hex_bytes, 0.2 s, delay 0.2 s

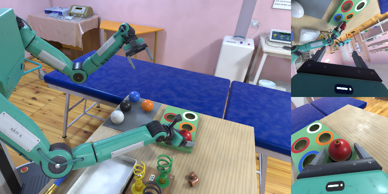R 211 688 725, 71 55 45, 55 -3 -83, 96. L 1 427 982, 43 52 -74, 88 -41 22, 90. Camera 731, 2 54 84, 100 -4 0

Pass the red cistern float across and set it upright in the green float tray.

86F8086A480080080021B7FF8008018008008002FB
